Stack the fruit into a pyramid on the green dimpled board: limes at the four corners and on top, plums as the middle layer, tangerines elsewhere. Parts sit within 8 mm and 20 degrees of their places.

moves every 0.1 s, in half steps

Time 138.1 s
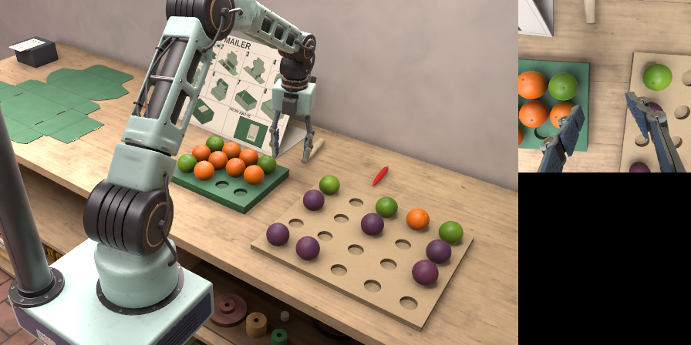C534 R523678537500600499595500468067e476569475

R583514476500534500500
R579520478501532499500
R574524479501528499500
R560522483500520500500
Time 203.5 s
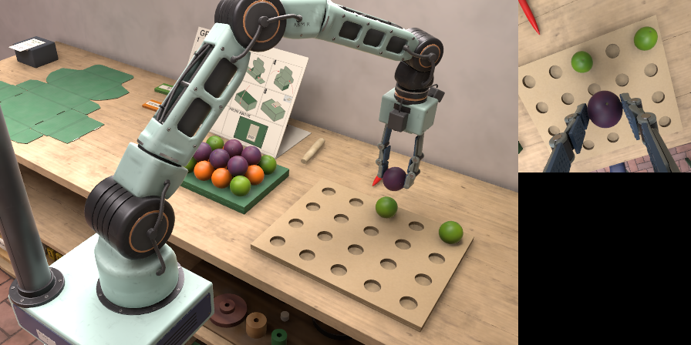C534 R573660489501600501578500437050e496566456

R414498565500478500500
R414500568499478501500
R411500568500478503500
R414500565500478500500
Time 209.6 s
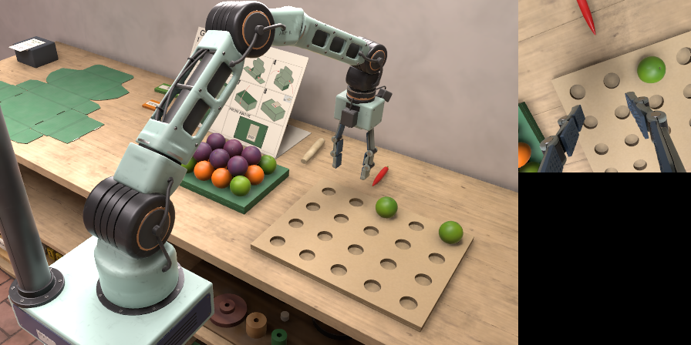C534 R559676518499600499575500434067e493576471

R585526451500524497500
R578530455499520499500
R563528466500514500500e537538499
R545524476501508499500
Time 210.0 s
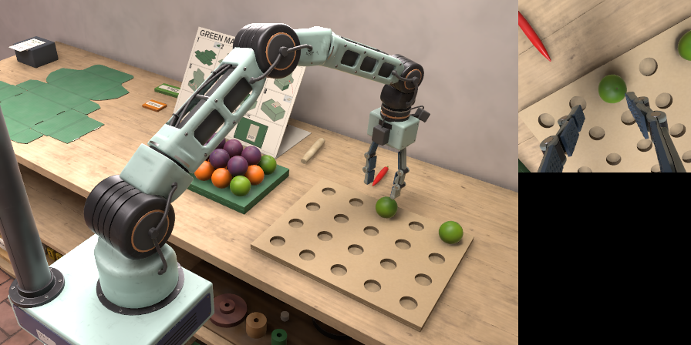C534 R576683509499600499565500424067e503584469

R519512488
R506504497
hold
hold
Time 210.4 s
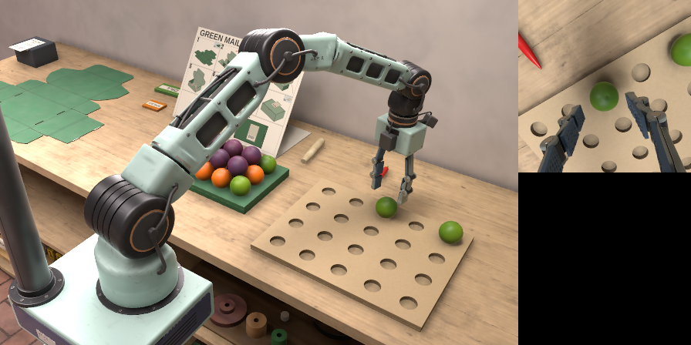C534 R579684507500600500563500423067e505586469

R500500500
R500502500
R500516500
R500530500
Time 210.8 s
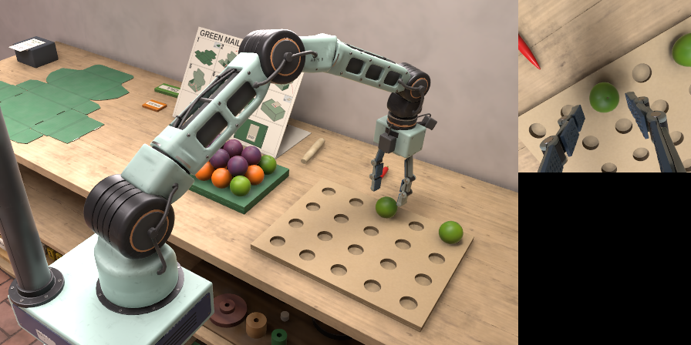C534 R579687507500600500564500423067e505586469

R500540500
R500542500
R500538500
R500526500500500500493
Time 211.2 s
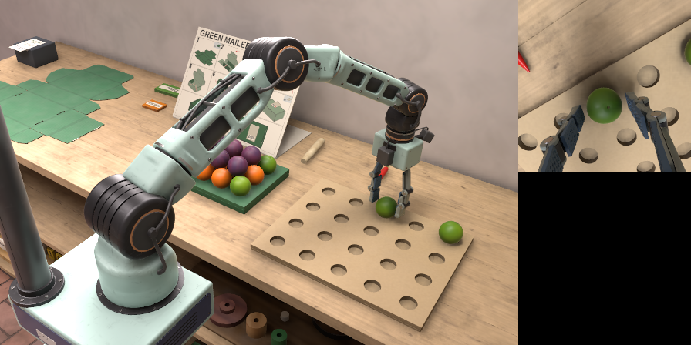C534 R579695507500600500564500423066e507590471

R500516500
R500508500
hold
hold
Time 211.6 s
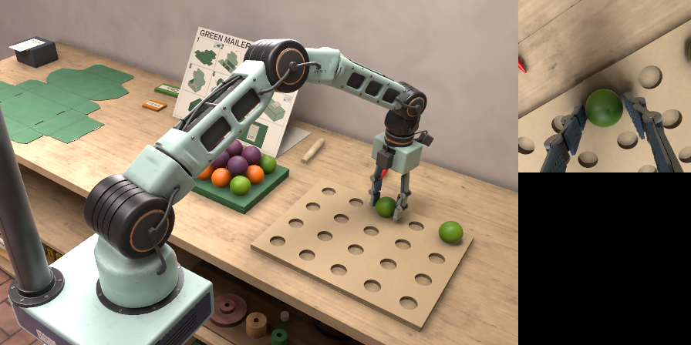C534 R579696507500600500564500423060e507591471

R500500500500500500488
R500500500
hold
hold
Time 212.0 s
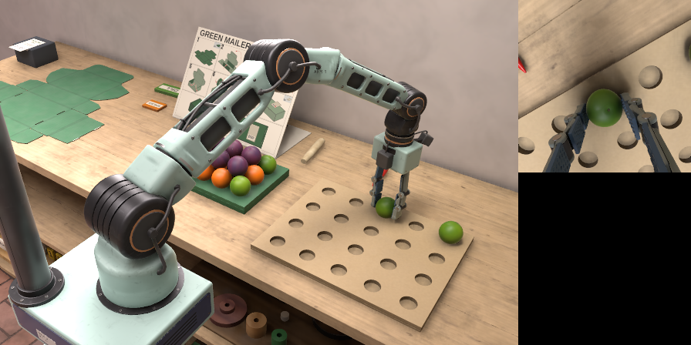C534 R579696507500600500564500423051e507591471

hold
hold
R500478500
R500452500
R496424502
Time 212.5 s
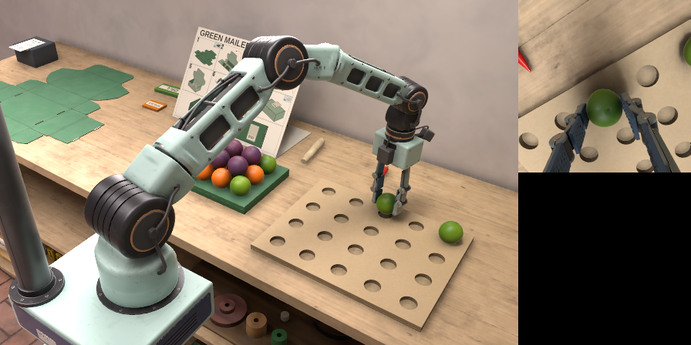C534 R579692507500600500564500423051e506589470

R490408505501498501500
R478400509500496500500
R464404515499494501500
R444420524499492501500
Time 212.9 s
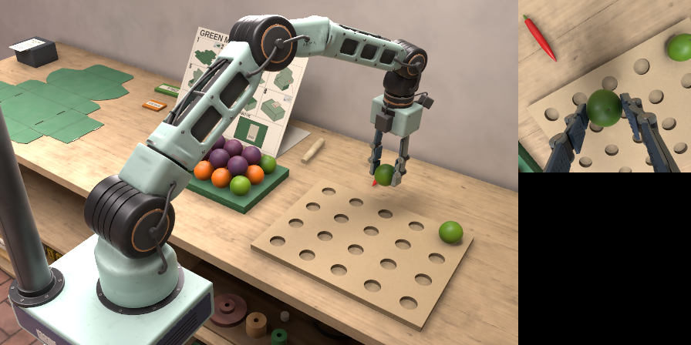C534 R574671509500600500566500425051e500578467

R429440532499492501500
R412462538500492500500
R406482541500492500500
R405494540499492501500
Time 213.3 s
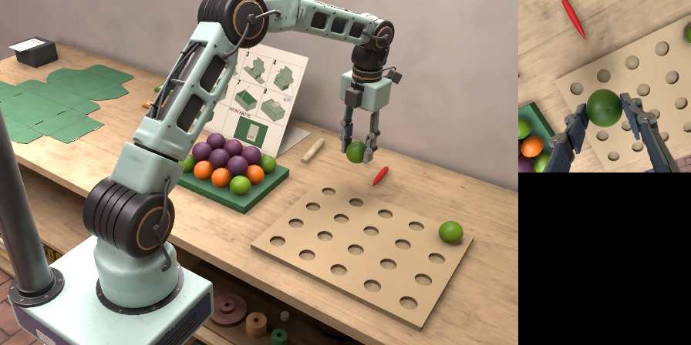C534 R556662517501600500570500429051e487568467

R404498544500492503500
R402500542500492503500
R402500542500492500500e445482506
R404498541500492500500
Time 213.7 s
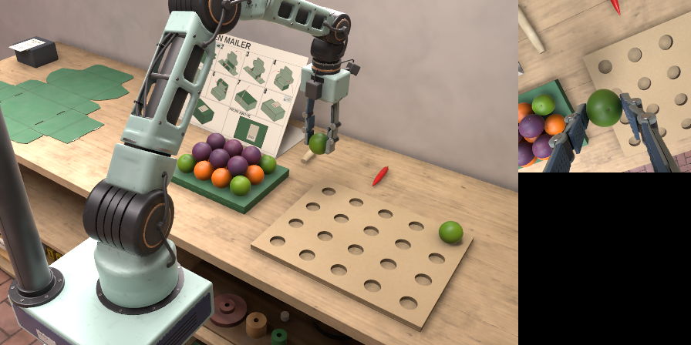C534 R535662527500600500574500433051e476563468

R402498542499492501500
R402498542499492501500
R402502542501492501500
R404504541501492501500
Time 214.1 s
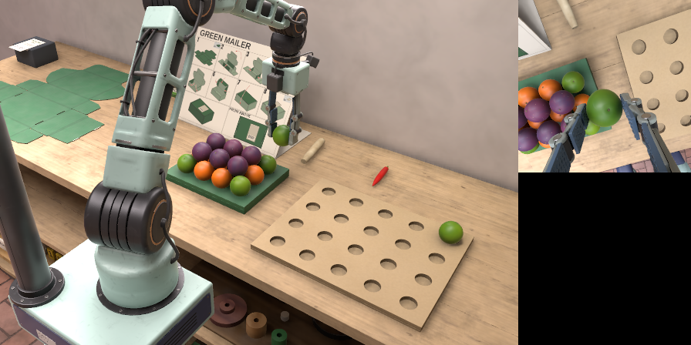C534 R513662536500600500578500438051e466561469

R405504540501492501500
R405508542500492500500
R412510538500494500500
R429512532
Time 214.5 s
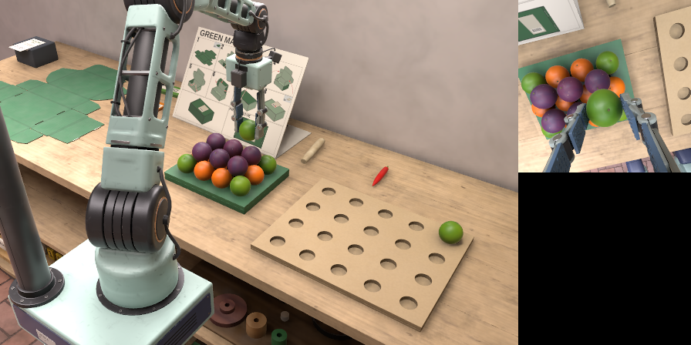C534 R492663545500600500582500442051e458561471

R450512521500498503500
R476506511
R492502503
hold
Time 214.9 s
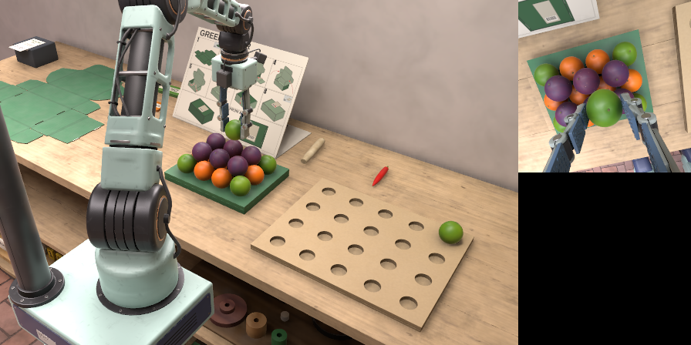C534 R485665548499600500582501443051e456562472

hold
R503516500501500499500
R501532501500500497500
R500544500
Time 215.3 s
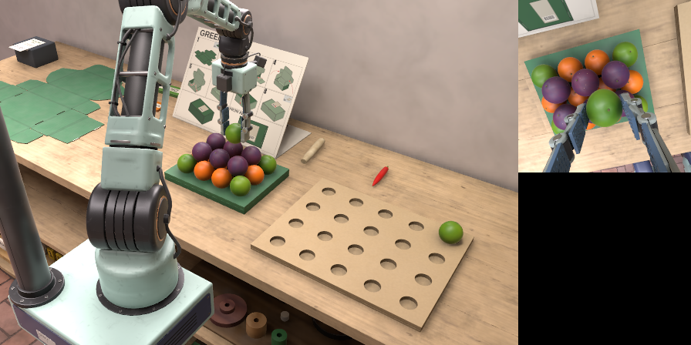C534 R486669548500600500582500443051e456563473

R500544500
R501536501501502499500
R501526501
R500514500500500500500
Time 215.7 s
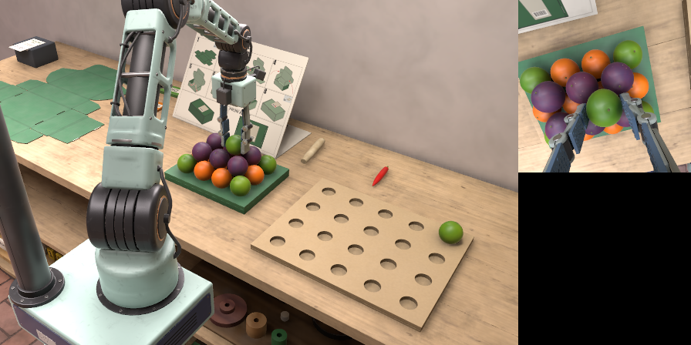C534 R486677548501600500582500442051e456565476

R500506500500500500511
R501502499
hold
R500500500
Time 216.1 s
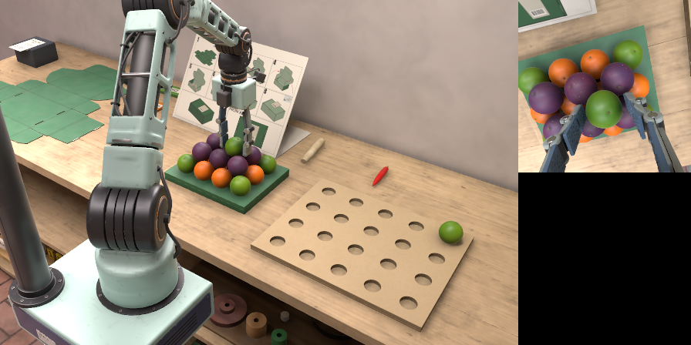C534 R486678548501600500582500442062e456566476

hold
hold
hold
R500478500
R504454498
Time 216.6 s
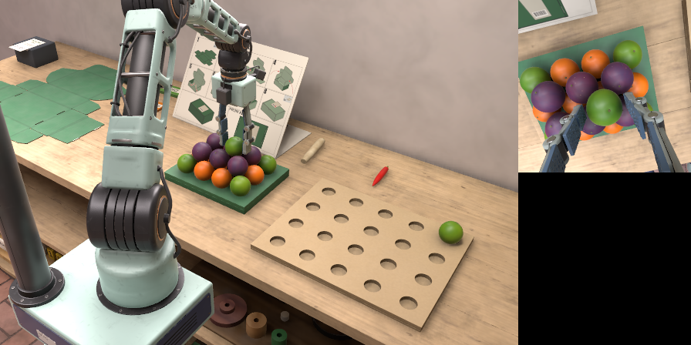C534 R486674548501600500582500442062e456565476

R520436491e497478477
R539438479
R563456468500502500500
R585480456501504499505
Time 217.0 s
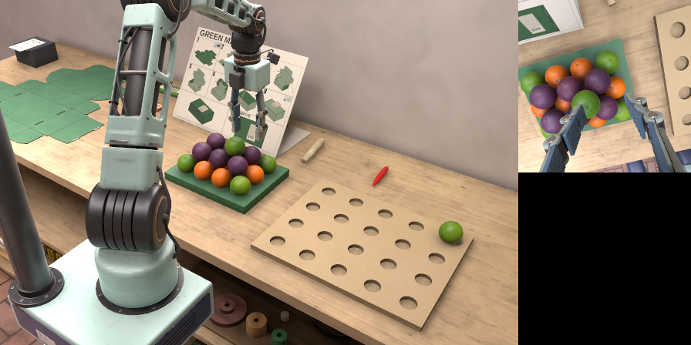C534 R497663543501600501581500441062e458560470

R596498453501506499500
R598508449501506499500
R598512452501506499500
R598514452503506497500
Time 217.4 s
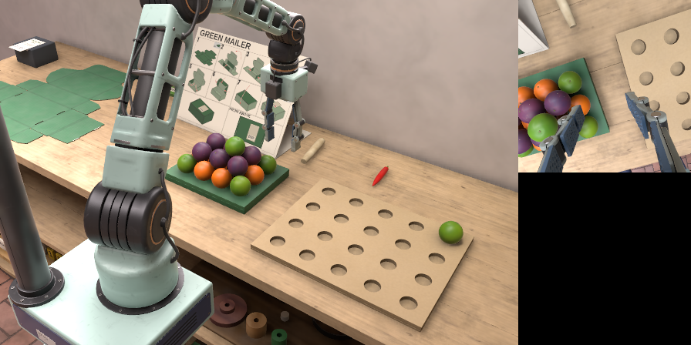C534 R518665532502600502578500438067e466559467

R596516450503506497500
R596514450503506497500
R598514452503506497500
R596514450503508497500
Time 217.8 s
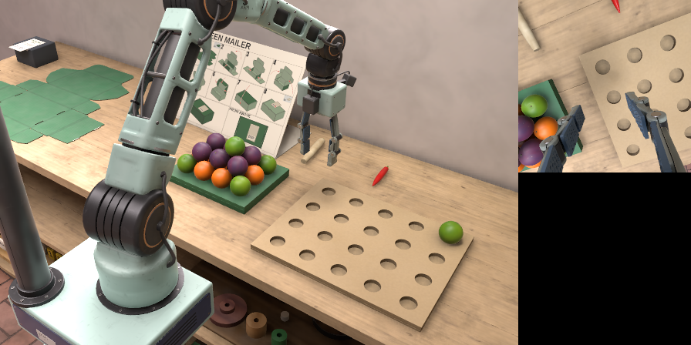C534 R539668521504600504575500434067e476561465

R596514450503508497500
R598514452501506496500
R596514453501506496500
R596514453503506497500e549528497
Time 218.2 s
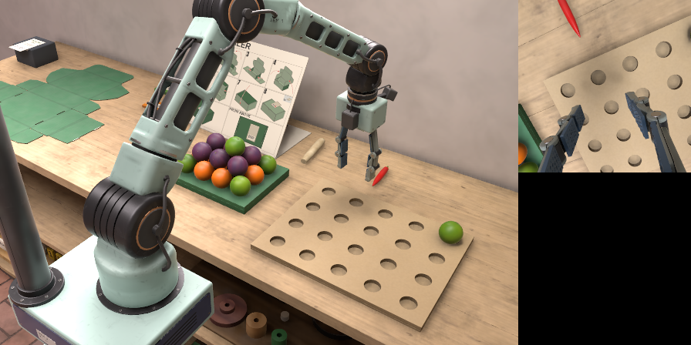C534 R561671510506600505572500430067e487565464

R596514450503506497500
R596514450503508497500
R596514450503508497500
R596516453503506497500
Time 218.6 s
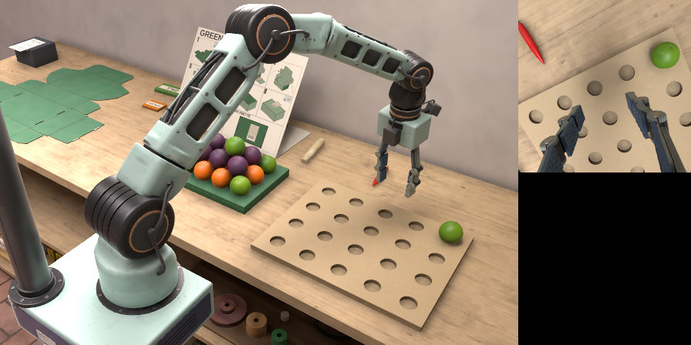C534 R582674499507600507568500427067e500573462

R595520452503506497500
R596524450503506497500
R592530452503506497500
R584532458501506496500
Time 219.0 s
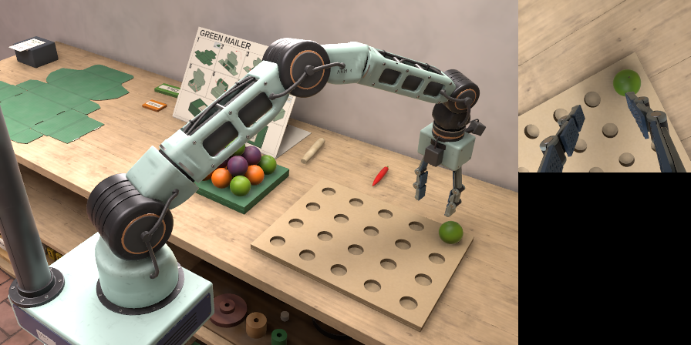C534 R603680488508599508565501424067e515586457

R567530467
R546526477
R525516488
R508504497501500499500
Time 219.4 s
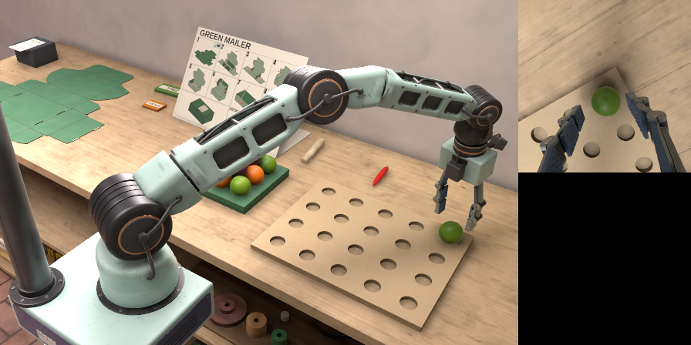C534 R611685484509599508564500423067e523597454

hold
hold
R499514499
R499530499
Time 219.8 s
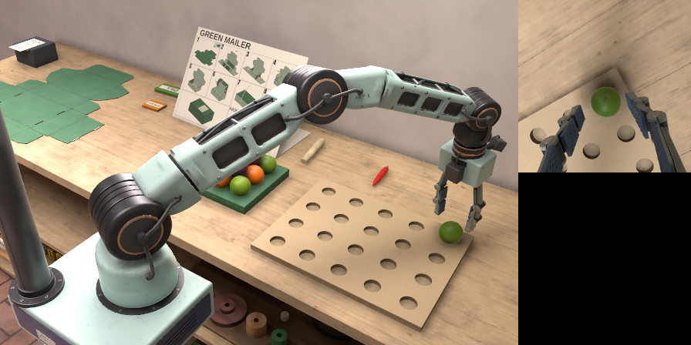C534 R611687484510599508564500423067e523596453

R499542499500502500500
R499542499
R500536500
R500524500501500499493
